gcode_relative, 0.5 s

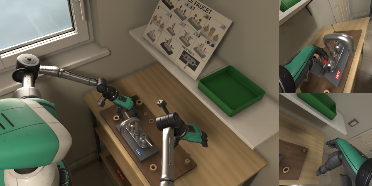R 568 26 328, 0 0 -100, 100 0 0, 96, tips 15 -12 123, 21 106 124, 4 106 125, -13 107 122, -28 104 102. L 420 350 141, 5 -16 -99, -90 42 -11, 31, tips 15 -24 124, 24 -70 125, 6 -69 125, -10 -41 65, -22 -39 59. Base. Camera 195 -479 1237, 22 65 -73, 95 -31 2

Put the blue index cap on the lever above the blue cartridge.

T2 G91 G1 X16.4 Y26.6 Z24.4 A1.3 B0.2 C-4.0 S33.8
T2 M100 (middle) 0.2 4.7 -3.7
